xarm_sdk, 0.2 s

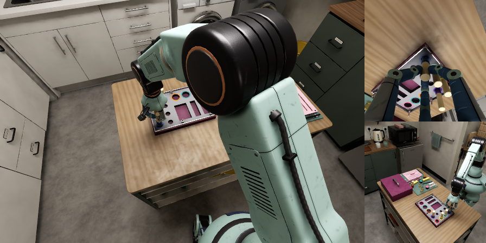R 415 370 100, 1 1 -100, 71 71 1, 15, tips 0 -15 146, 13 8 146, -15 8 146. Base. Head 7 59. Camera 37 219 700, 52 6 -85, 12 -99 0
arm.set_servo_cartesian([415.5, 369.8, 99.9, 179.5, 0.1, 135.0])
arm.set_gripper_position(89)
arm.move_thumb(0.0, -14.7, 145.9)
arm.move_index(12.6, 7.6, 145.8)
arm.move_middle(-15.1, 8.0, 145.5)
base.move(0.0, 0.0, 0.0)
head.move(7.1, 58.7)

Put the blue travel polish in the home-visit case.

arm.set_servo_cartesian([415.4, 369.8, 95.1, 179.5, 0.1, 135.0])
arm.set_gripper_position(0)
arm.move_thumb(0.0, -0.7, 139.0)
arm.move_index(-4.3, -2.4, 135.0)
arm.move_middle(2.1, -2.5, 134.7)
base.move(0.0, -0.1, 0.0)
